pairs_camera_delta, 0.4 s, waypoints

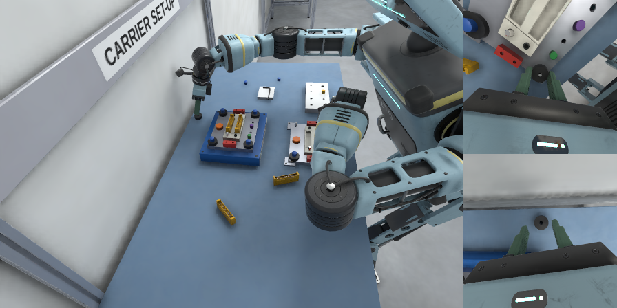R -139 -192 1073, -19 69 70, 1 -71 70, 47. L 333 6 840, 9 70 71, 97 -23 11, 32. Base. Camera 670, -9 -70 -71

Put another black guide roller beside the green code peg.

R: position x=+0 y=+0 z=+0 | L: position x=+1 y=+7 z=+7 grip=-32 | base forward=+0 left=+0 turn_left=+0.0
